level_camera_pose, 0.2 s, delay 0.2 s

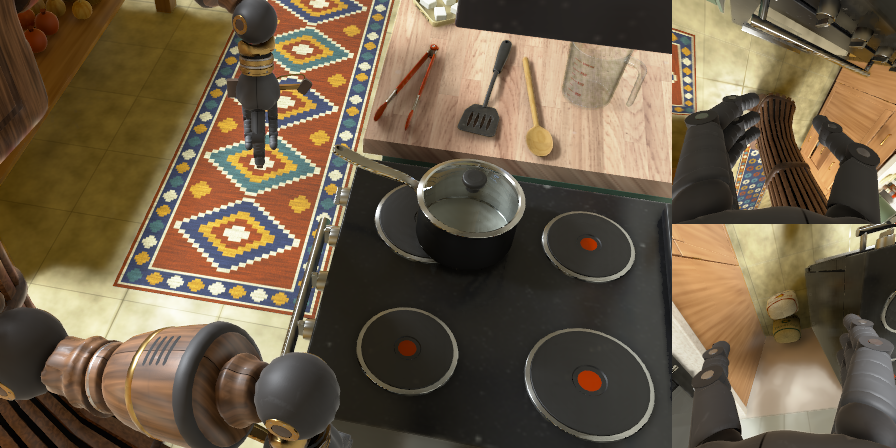R -30 862 341, 0 100 0, 34 0 94, 126, tips 0 -75 145, 23 74 147, 0 74 147, -23 74 147. L -131 999 1045, 0 93 -36, 5 -36 -93, 62, tips 0 44 145, 23 -36 147, 0 -36 147, -23 -36 147. Camera 1977, 1 76 65, 100 -1 0
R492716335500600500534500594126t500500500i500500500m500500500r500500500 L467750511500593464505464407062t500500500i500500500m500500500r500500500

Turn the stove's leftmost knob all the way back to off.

L467760511514584447520445419049t500488499i500505500m500505500r500505500
